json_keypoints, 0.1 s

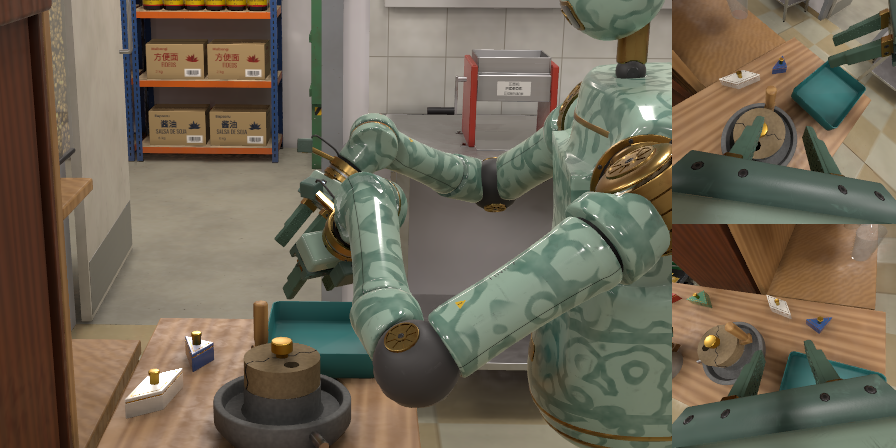R 515 -216 223, 59 35 -73, 52 -86 0, 55. L 459 -28 222, 44 -53 -72, -77 -64 0, 55. Base. Camera 270 1406 740, 10 -95 -28, -99 -11 0
{"right": {"points": [443.9, -258.3, 310.3, 495.2, -183.9, 223.0, 533.9, -248.1, 223.2]}, "left": {"points": [406.2, 36.4, 308.6, 430.5, -51.6, 222.2, 488.1, -4.0, 222.3]}, "base": [0.0, 0.0, 0.000]}

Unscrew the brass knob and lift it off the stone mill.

{"right": {"points": [443.6, -258.0, 310.6, 495.0, -183.6, 223.2, 533.7, -247.9, 223.5]}, "left": {"points": [406.1, 36.6, 308.8, 430.4, -51.4, 222.4, 488.0, -3.9, 222.4]}, "base": [19.6, 6.7, 0.000]}
